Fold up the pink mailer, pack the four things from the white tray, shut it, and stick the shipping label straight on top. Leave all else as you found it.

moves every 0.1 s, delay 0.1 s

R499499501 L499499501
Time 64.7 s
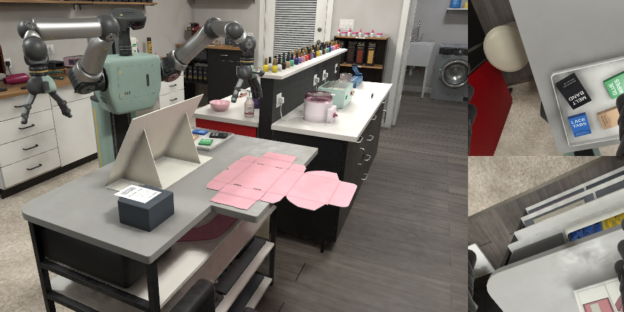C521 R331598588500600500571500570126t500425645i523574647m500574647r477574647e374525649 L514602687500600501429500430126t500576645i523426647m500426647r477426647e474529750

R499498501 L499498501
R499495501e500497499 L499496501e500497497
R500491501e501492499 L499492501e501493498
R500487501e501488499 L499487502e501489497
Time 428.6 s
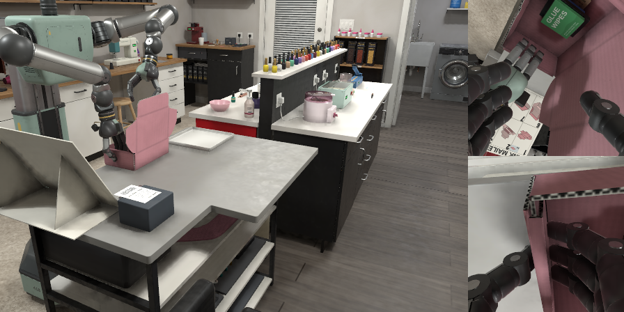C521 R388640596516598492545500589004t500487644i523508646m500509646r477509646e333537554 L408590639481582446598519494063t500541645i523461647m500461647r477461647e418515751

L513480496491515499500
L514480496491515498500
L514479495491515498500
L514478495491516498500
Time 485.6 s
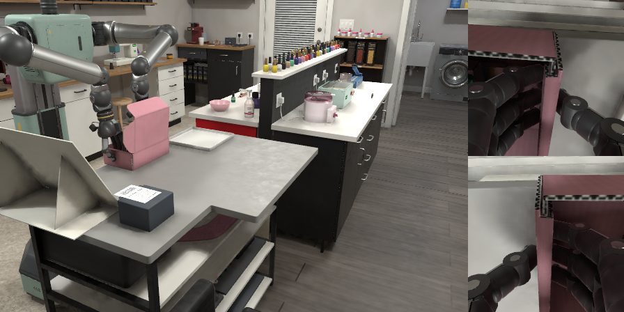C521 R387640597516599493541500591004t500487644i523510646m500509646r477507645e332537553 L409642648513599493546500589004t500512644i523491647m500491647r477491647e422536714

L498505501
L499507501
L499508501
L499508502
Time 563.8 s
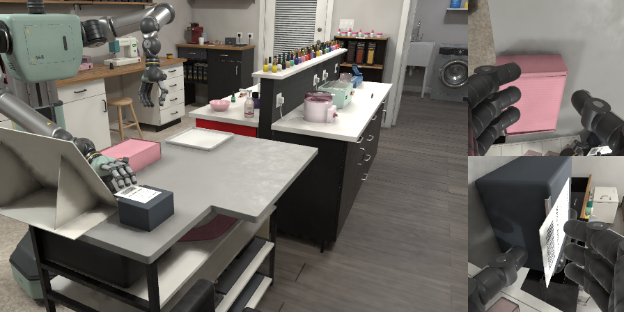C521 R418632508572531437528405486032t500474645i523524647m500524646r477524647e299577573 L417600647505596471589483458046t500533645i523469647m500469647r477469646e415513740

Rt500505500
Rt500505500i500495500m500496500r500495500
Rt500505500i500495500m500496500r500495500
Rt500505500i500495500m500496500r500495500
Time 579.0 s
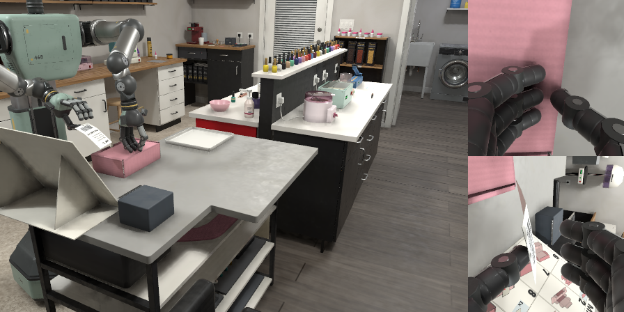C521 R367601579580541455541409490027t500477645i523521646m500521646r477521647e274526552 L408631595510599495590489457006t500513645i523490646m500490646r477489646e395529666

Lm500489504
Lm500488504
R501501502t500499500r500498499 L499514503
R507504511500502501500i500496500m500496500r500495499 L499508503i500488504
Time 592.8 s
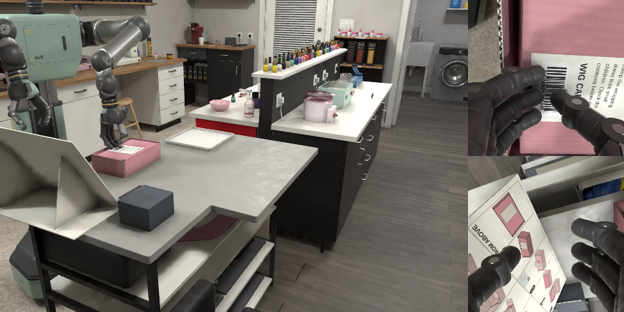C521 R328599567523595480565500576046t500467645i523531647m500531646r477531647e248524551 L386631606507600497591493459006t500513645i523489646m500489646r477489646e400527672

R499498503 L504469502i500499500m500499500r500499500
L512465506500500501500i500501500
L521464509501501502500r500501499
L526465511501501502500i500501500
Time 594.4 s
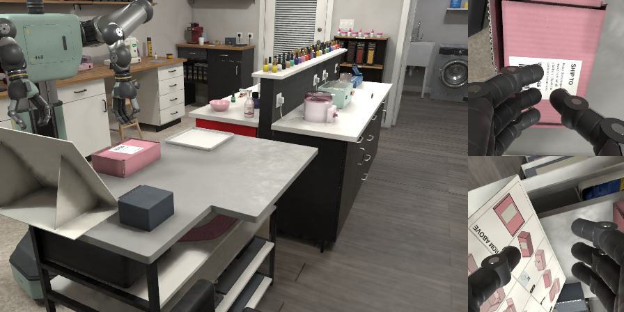C521 R328599568524595480565500576046t500467645i523531647m500531646r477531647e247524551 L399608610504600499591496459007t500513645i523489647m500488646r477489646e402510681

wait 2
Lt500508503i500492502m500493503r500492503
L500499502t500535505i500467505m500470505r500469505
Lt500566496i500443500m500435497r500437498
Lt500578482i500428487m500427487r500428488
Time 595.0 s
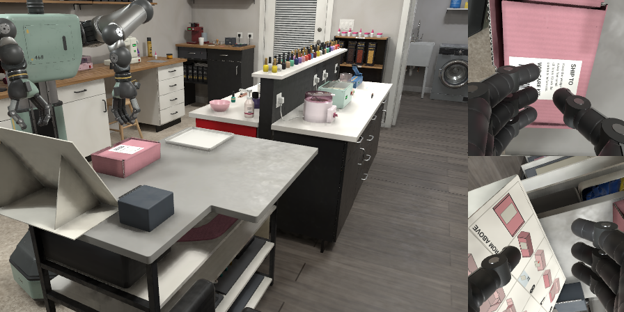C521 R328599568524595480565500576046t500467645i523531647m500531646r477531647e248524551 L399608610504600499591496459037t500528649i523472651m500473651r477473651e402510681

Lt500558481i500437477m500441481r500443483
Lt500537480i500462481r500468485
Lt500520485i500480486m500482487r500481486
Lr500489491
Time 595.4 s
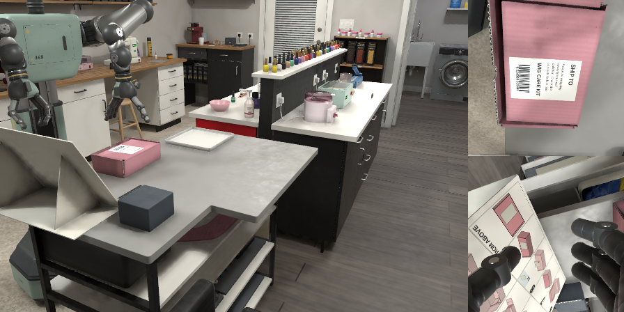C521 R328599568524595480565500576046t500467645i523531647m500531646r477531647e248524551 L399608610504600499591496459126t500594633i523403633m500405635r477407636e402510681

hold
hold
L501511504500500501500
L503526507501500502500
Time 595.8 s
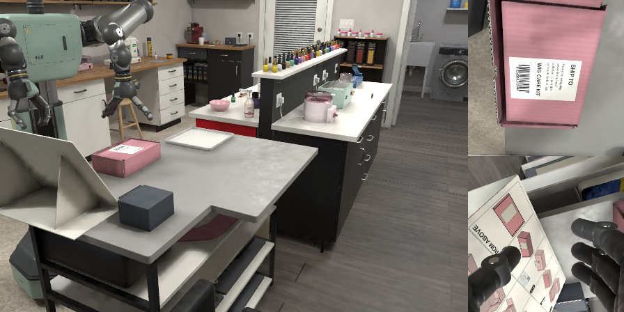C521 R328599568524595480565500576046t500467645i523531647m500531646r477531647e248524551 L399609610503600499591496459126t500602625i523398629m500398629r477398629e402511681

L504536509
L504536508500501502500
L503533507
L502529505
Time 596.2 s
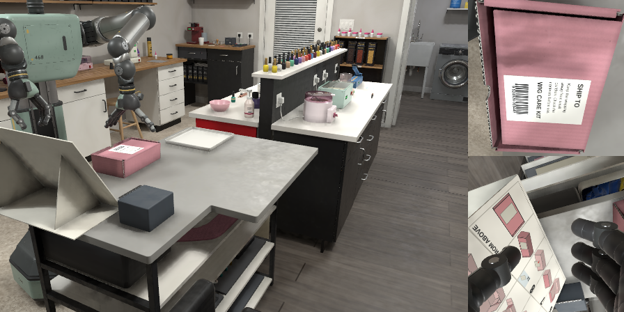C521 R328599568524595480565500576046t500467645i523531647m500531646r477531647e248524551 L400623613500600500591500458126t500602625i523398629m500398629r477398629e405520681

L501524503500500500500
L500522502
L499514501
L500505501
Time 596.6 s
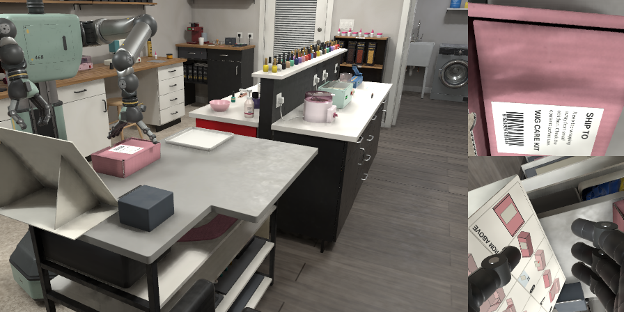C521 R328599568524595480565500576046t500467645i523531647m500531646r477531647e248524551 L401634614500600500591500458126t500602625i523398629m500398629r477398629e405526679

hold
hold
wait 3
L499498501
hold
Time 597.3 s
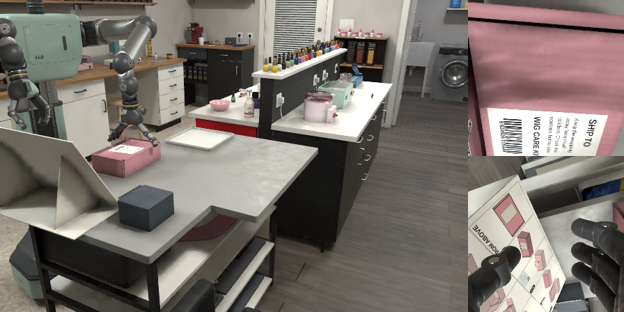C521 R328599568524595480565500576046t500467645i523531647m500531646r477531647e248524551 L401634614500600500591500458126t500602625i523398629m500398629r477398629e405526680

hold
hold
L500503501
L500507501e497503495
L500509502
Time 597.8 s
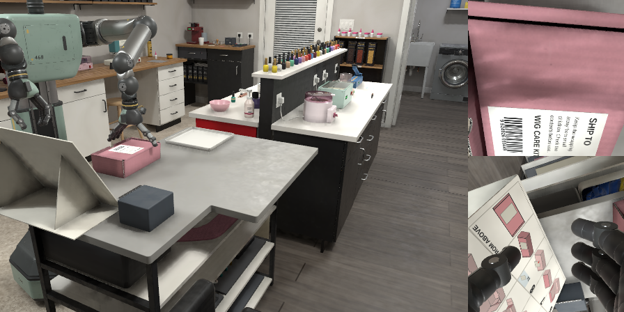C521 R328599568524595480565500576046t500467645i523531647m500531646r477531647e248524551 L401635614500600500591500458126t500602625i523398629m500398629r477398629e405527679

L500508502
hold
L500501501
hold
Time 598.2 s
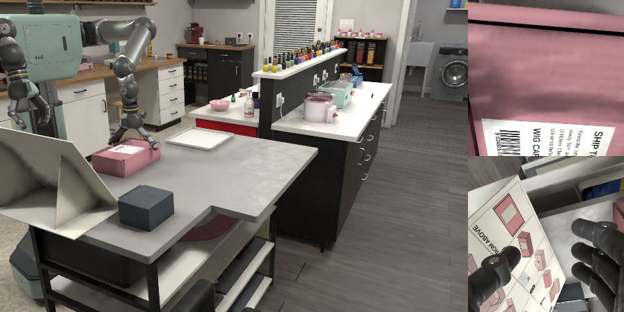C521 R328599568524595480565500576046t500467645i523531647m500531646r477531647e248524551 L401638614500600500591500458126t500602625i523398629m500398629r477398629e405528679

hold
Lt500498502i500502501m500502501r500502501
Lt500495505i500506504m500506504r500505504
Lt500495505
Lt500494505i500506503m500506503r500506503
Lt500494505i500505503m500505503r500504502
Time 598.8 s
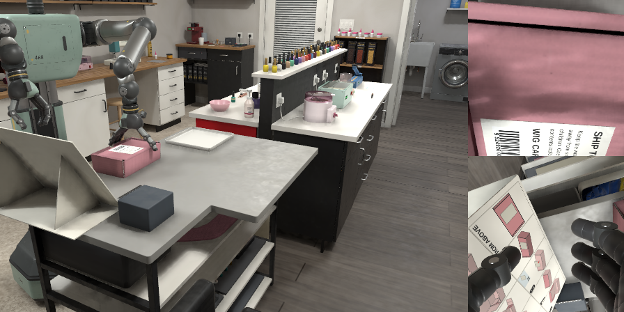C521 R328599568524595480565500576046t500467645i523531647m500531646r477531647e248524551 L401638614500600500591500458126t500599629i523404632m500404632r477402632e405528678

Lt500494505i500505503m500505503r500503501
Lt500495505i500505504m500505504r500505503
Lt500494504
Lt500493505i500505503m500505503r500505503
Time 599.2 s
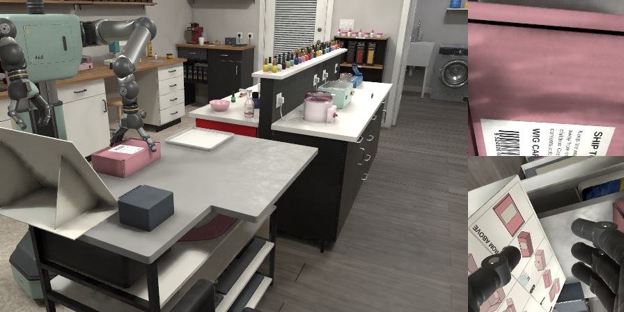C521 R328599568524595480565500576046t500467645i523531647m500531646r477531647e248524551 L401638614500600500591500458126t500593634i523409636m500409636r477408635e405528678

Li500501501m500502501r500504503
Lt500499501r500505504
Lt500497502i500503502m500503502r500501501
Lt500493504i500507503m500505503r500503501
Lt500488506i500509504m500508504r500505502
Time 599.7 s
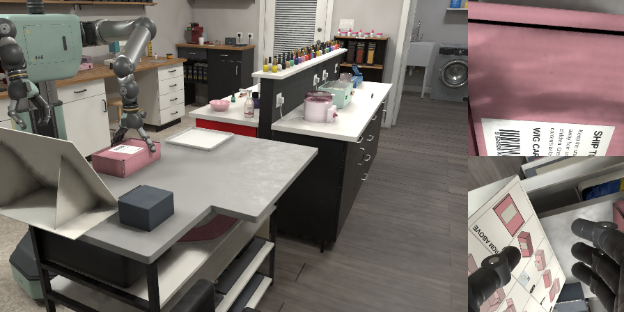C521 R328599568524595480565500576046t500467645i523531647m500531646r477531647e248524551 L401638614500600500591500458126t500590636i523412638m500411638r477411637e405528679

Lt500487507i500508504m500508504r500506503
Li500505503r500504502
Li500504503
Li500504502
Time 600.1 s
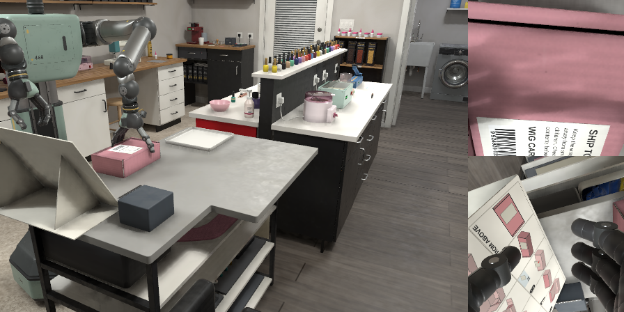C521 R328599568524595480565500576046t500467645i523531647m500531646r477531647e248524551 L401638614500600500591500458126t500585639i523415639m500415639r477415639e405528679

Lt500492504i500505503m500505503r500503502
Lt500490505i500507503m500506503r500504502
L498501502t500484506i500509504m500509504r500507503
Lt500484507i500509504m500509504
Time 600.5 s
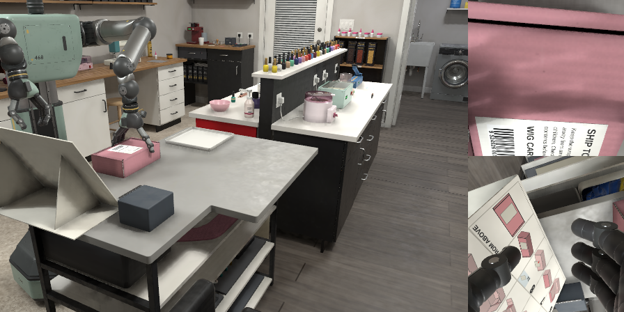C521 R328599568524595480565500576046t500467645i523531647m500531646r477531647e248524551 L401637614501600500591499458126t500580641i523418641m500418641r477418640e405528679

L498502503500501500500i500508504m500508504r500506503
L497502503
L496503503
L496503503500501501500t500486506i500508504m500508504r500505503
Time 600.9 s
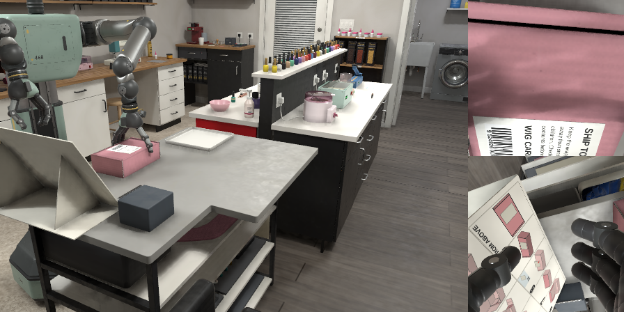C521 R328599568524595480565500576046t500467645i523531647m500531646r477531647e248524551 L400637614501600500591499458126t500580641i523419641m500419641r477419641e405527679

L496503503500502501500
L497503504t500485506m500508504
L497504504i500509504m500509504r500506503
L497504504500501500500
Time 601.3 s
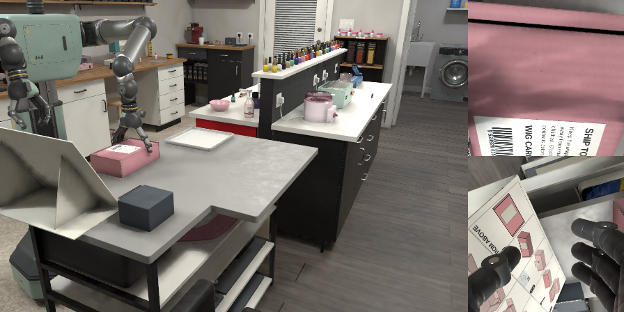C521 R328599568524595480565500576046t500467645i523531647m500531646r477531647e248524551 L399637614500600500590500456126t500581641i523419642m500419642r477419641e405527679

L496504504
L497504504500501500500
hold
hold
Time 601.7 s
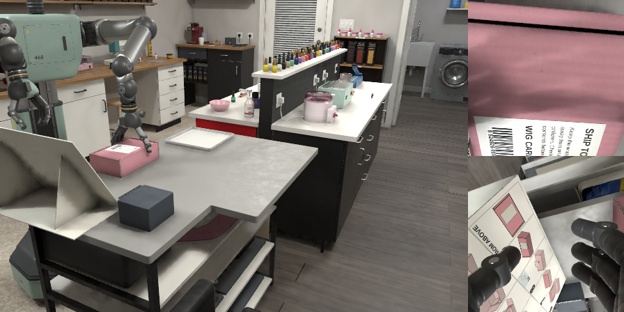C521 R328599568524595480565500576046t500467645i523531647m500531646r477531647e248524551 L399637614500600500590500456126t500582640i523419642m500419642r477419642e405527679

Lt500488505i500506503m500506503r500504502
Lt500496502i500502501m500502501r500501501
Lt500501500i500499500m500499500r500499500
L498504503
L498503503t500500499i500499499m500499499r500499499
Lt500499500i500499499m500499499
Lt500501498i500497497m500497497r500497497
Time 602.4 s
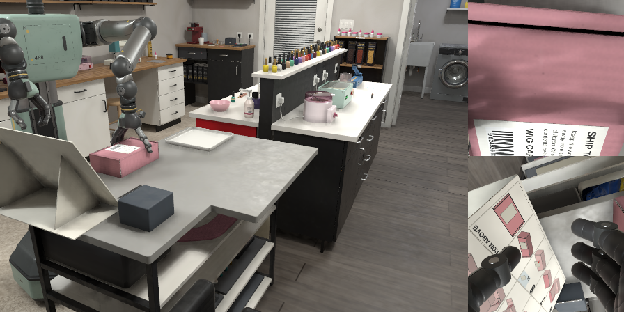C521 R328599568524595480565500576046t500467645i523531647m500531646r477531647e248524551 L399638615500600500589500455126t500585639i523418641m500418641r477418641e405528679

Lt500507495i500492495m500492495r500492495
Lt500514489i500487492m500487492r500487492
Lt500517487i500485492m500485492r500486492
Li500488493m500488493r500488493
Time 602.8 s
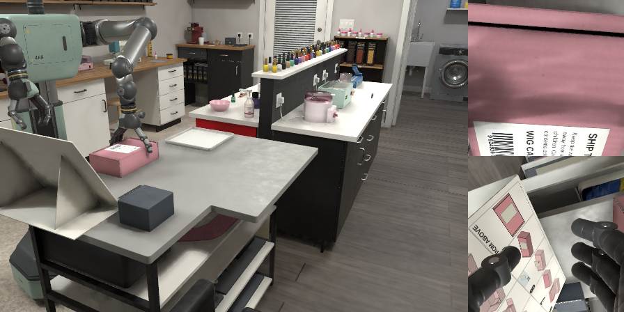C521 R328599568524595480565500576046t500467645i523531647m500531646r477531647e248524551 L398638615500600500589500455126t500592633i523408635m500408635r477409635e405528679

Li500492495m500492495r500492495
hold
Li500498498m500498498r500498498
L500498501
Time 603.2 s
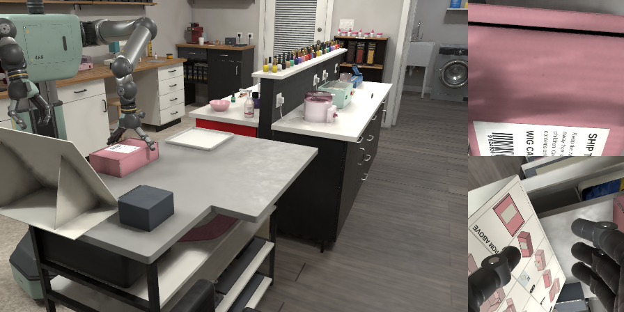C521 R328599568524595480565500576046t500467645i523531647m500531646r477531647e248524551 L398638615500600500589500455126t500602625i523398629m500398629r477399629e405528679

L500494501
L500487502
L501476504
L502467507
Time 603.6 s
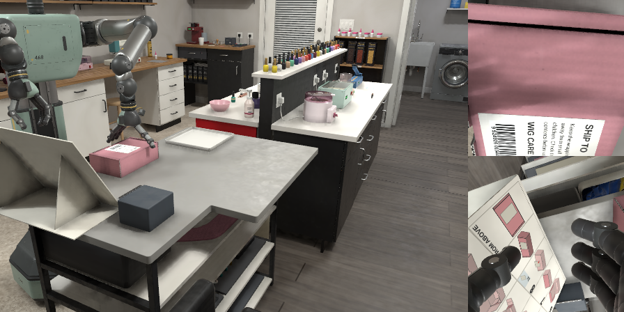C521 R328599568524595480565500576046t500467645i523531647m500531646r477531647e248524551 L399631616500600500589500455126t500602625i523398628m500398629r477400630e406524681

L502465510
L502465514500500499500
L502470525498498498500
L503473537496497496500e513480540
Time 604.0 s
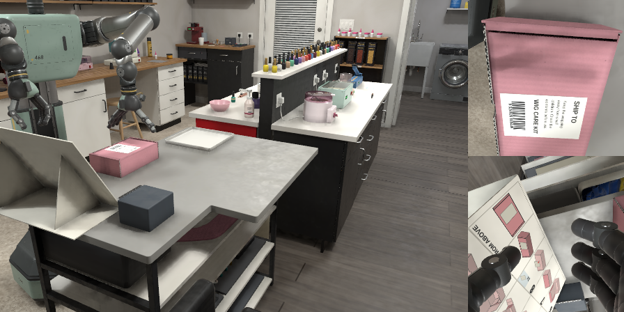C521 R328599568524595480565500576046t500467645i523531647m500531646r477531647e248524551 L400618621502600498590497456126t500602625i523398628m500398629r477400630e409515690

L503475544496497495500e512480545
L502475545496496495500e509483545
L502475544496496496500e507486547
L502475543496497496500
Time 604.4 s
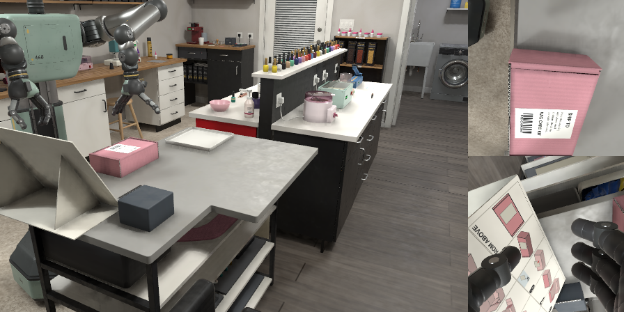C521 R328599569524595480565500576046t500467645i523531647m500531646r477531647e247524551 L401608640510599491592488462126t500602625i523398628m500398629r477400630e413507711

L502475543496497496500
L502477541496496496500
L501486526
L500495509500499499500
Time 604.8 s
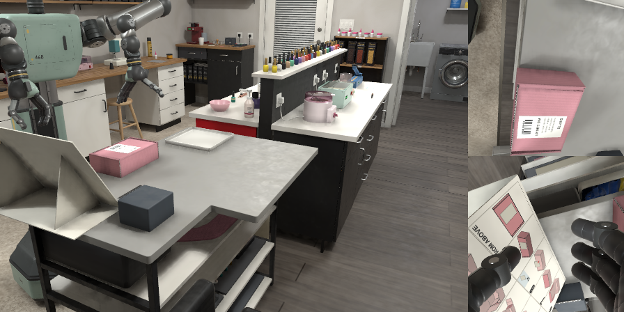C521 R328598569524595480565500576046t500467645i523531647m500531646r477531647e248524551 L402598655516598486592480467126t500602625i523398628m500398629r477400630e414504731

hold
hold
hold
hold
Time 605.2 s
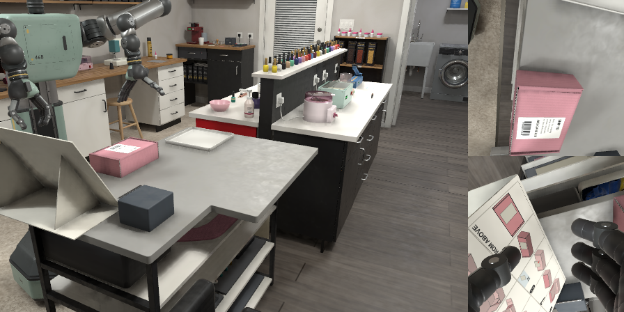C521 R328599568523595480565500576046t500467645i523531647m500531646r477531647e248524551 L402599655516598487592481467126t500602625i523398628m500398629r477400630e413504730

hold
L499499502
hold
hold
hold
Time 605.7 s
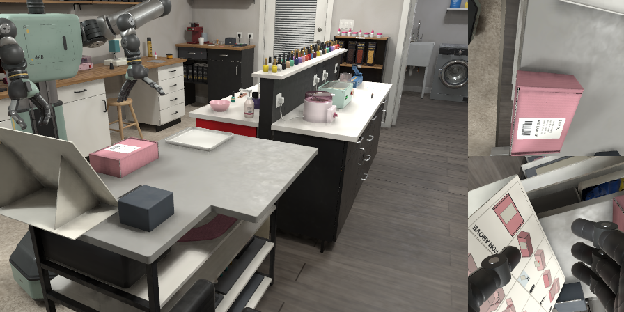C521 R328599568524595480565500576046t500467645i523531647m500531646r477531647e248524551 L402599655516598487592481467126t500602625i523398628m500398629r477400630e413504730

R499498501 L499498501
R499494501e501494500 L499494501e499493499
R499487501e501487500 L499488501e499487499
R499481501e501482500 L499482501e500483499
R499477501e501480500 L499477501e500480500
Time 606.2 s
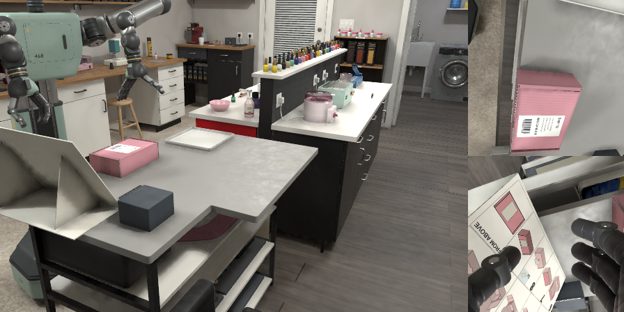C521 R328594568524595480565500576046t500467645i523531647m500531646r477531647e247519551 L402594655516598487592481467126t500602625i523398628m500398629r477400630e413499730

R500474501e501479500 L499474501e499478500
R500478501e502481500 L499478501e500480499
R499482501e502482500 L499482501e501482499
R500480501e501480500 L500480500e501481499
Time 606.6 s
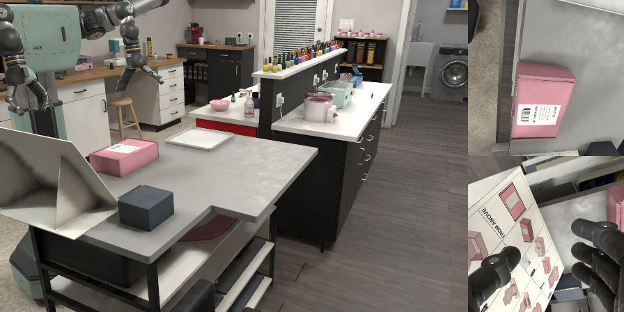C521 R328585568523595480565500576046t500467645i523531647m500531646r477531647e247510551 L402585655516598487592481467126t500602625i523398628m500398629r477400630e413490731

R500479501e501480500 L500478501e500481499
R499480501e501481500 L499480501e500482499
R499483501e501483500 L499483501e501483499
R499481501e502483499 L499482501e501482499
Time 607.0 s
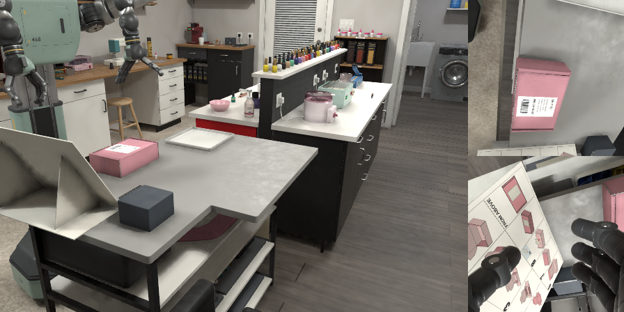C521 R328577568524595480565500576046t500467645i523531647m500531646r477531647e247502551 L402577655516598487592481467126t500602625i523398628m500398629r477400630e413482731

R499479501e502481500 L500479501e501480499
R499479501e501480500 L499479501e501480499
R500478501e501478500 L499478501e500479499
R500478501e501479500 L499479501e500480499
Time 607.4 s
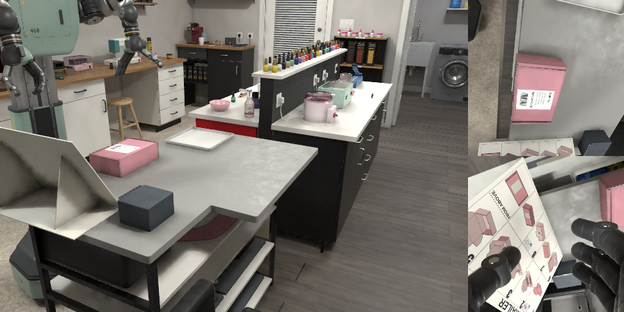C521 R328567568524595480565500576046t500467645i523531647m500531646r477531647e247493551 L402567655516598487592481467126t500602625i523398628m500398629r477400630e413473731

R499481502e502482500 L499481501e501482499
R499481502e502482500 L499481501e501482499
R499480501e501481500 L500480501e500481499
R499481501e501482500 L500481501e500482499
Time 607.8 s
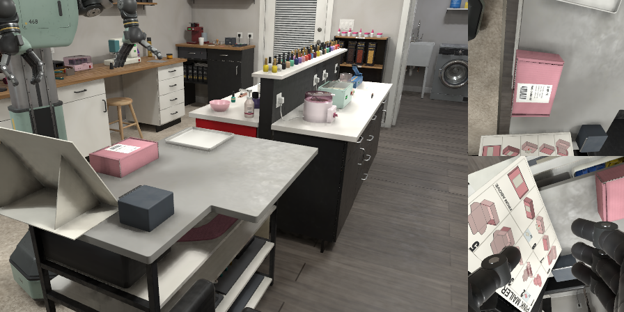C521 R328560568524595480565500576046t500467645i523531647m500531646r477531647e247484551 L402560655516598487592481467126t500602625i523398628m500398629r477400630e413465731

R499485501e501485499 L499485501e501485498
R499490501e502488499 L499491501e502488497
hold
hold
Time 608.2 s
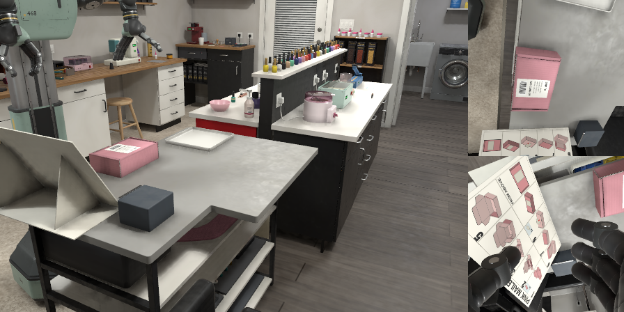C521 R328554568523595480565500576046t500467645i523531647m500531646r477531647e248479551 L402554655516598487592481467126t500602625i523398628m500398629r477400630e413459730

hold
R500498501
hold
B502500501
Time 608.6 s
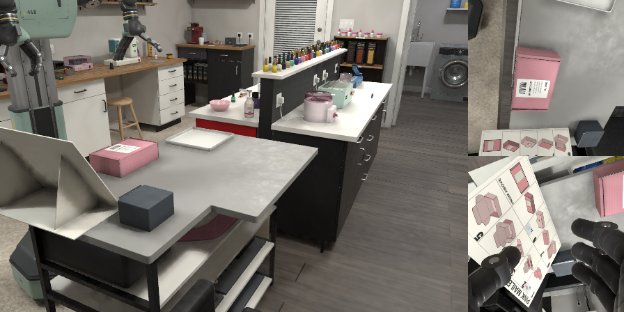C521 R328555568524595480565500576046t500467645i523531647m500531646r477531647e248480551 L402555655516598487592481467126t500602625i523398628m500398629r477400630e413460730

B509500504
B519501509
B530501514
B539501518
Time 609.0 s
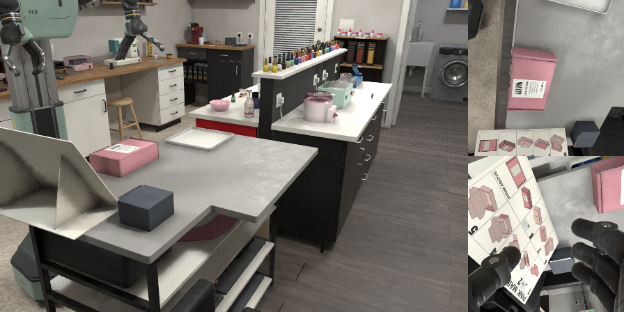C521 R338554564525595480562500578046t500467645i523531647m500531646r477531647e257480546 L410554654517598487593480470126t500602625i523398628m500398629r477400630e418460728

L503501499 B546502521
B548503523
B547502523
B543502521
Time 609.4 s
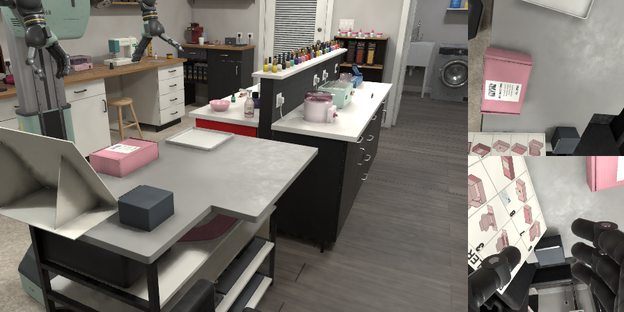C521 R362555556525595482558500582046t500467645i523531647m500531646r477531647e283480532 L428555649517598489595481475126t500602625i523398628m500398629r477400630e431460725

B537502517
B528501513
B518500509
B508500504
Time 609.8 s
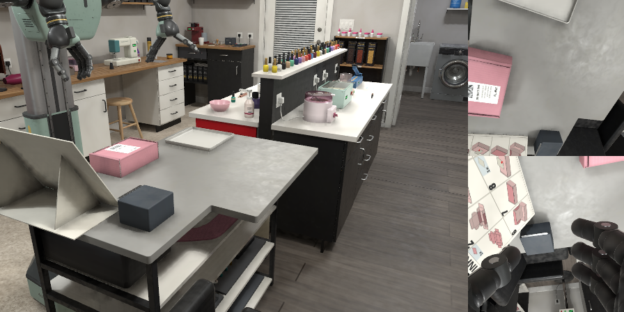C521 R378555552526595483554500584046t500467645i523531647m500531646r477531647e299479525 L440555648517598489596481480126t500602625i523398628m500398629r477400630e440459724

hold
hold
hold
hold
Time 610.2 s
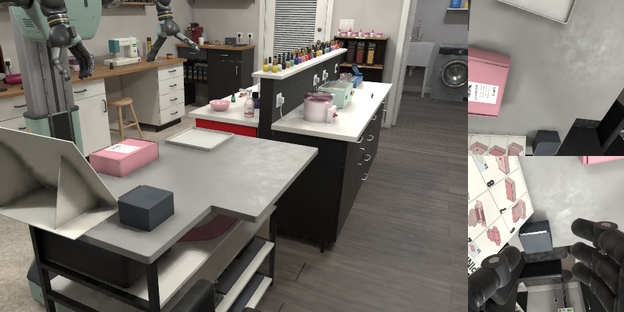C521 R376554553526595483554500584046t500467645i523531647m500531646r477531647e300479525 L439554649518598489596480480126t500602625i523398628m500398629r477400630e440459724

hold
hold
hold
hold
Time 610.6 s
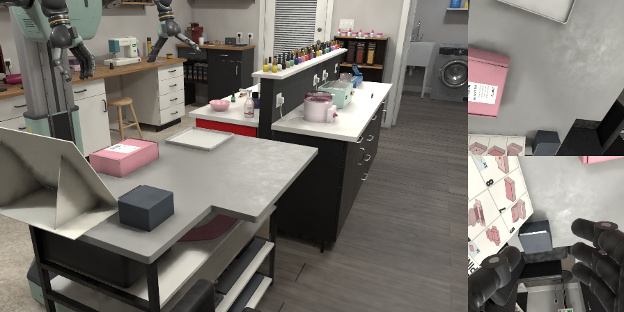C521 R378555552526595483554500584046t500467645i523531647m500531646r477531647e300480524 L440555648517598489596481480126t500602625i523398628m500398629r477400630e440460724

hold
R490505483502498502500t500498500i500502500m500502500r500502500e481499500 L505507519497503502500
R483511465505497505500e464498500 L512516536494506504500
R480513459507496505500e463497503 L513520545493506505500
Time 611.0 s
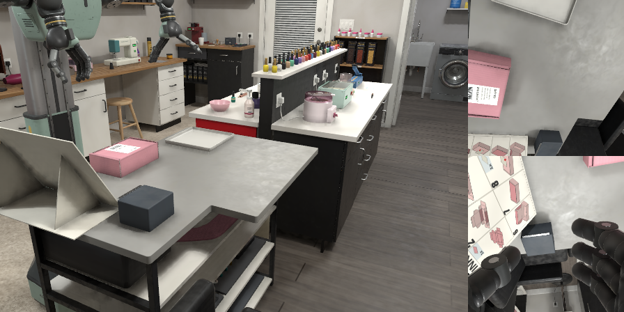C521 R372558542522597489551498586048t500466645i523532647m500532646r477532647e292479525 L443559657513598483595483475126t500602625i523398628m500398629r477400630e439465736

R480512459506496505500e469502502 L513520546493506505500
R479512458506496505500e480507502 L513519544493507505500
R479514458506496505500 L513519542493507505500
R480514457506496505500 L513519542493507505500
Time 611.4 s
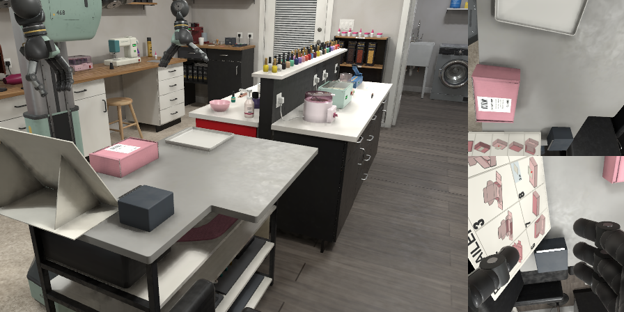C521 R365563527516599498547494588049t500466645i523533647m500533646r477533647e281481526 L448566674504596473594487468126t500602625i523398628m500398629r477400630e429480763

R480515457506496505500 L513519543494507505500
R481517461505498504500 L513519542494506505500
R482521465504499504500 L513519542494506505500
R483522467504500504500 L513519542493507505500
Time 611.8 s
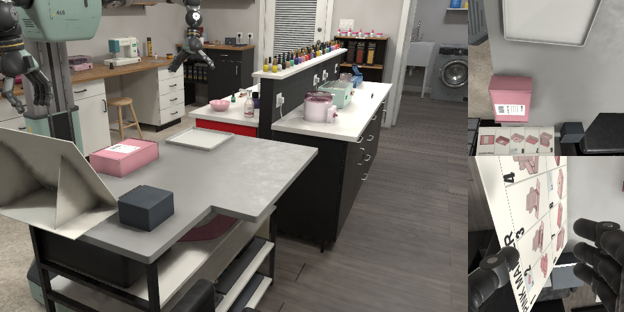C521 R356571510510599508544489589049t500466645i523533647m500533646r477533647e281484525 L453575692493593464591491461126t500602625i523398628m500398629r477400630e416492777

R484521468504500504500 L513518541494507505500
R490513480503500502500 L508511526496504503500
hold
hold
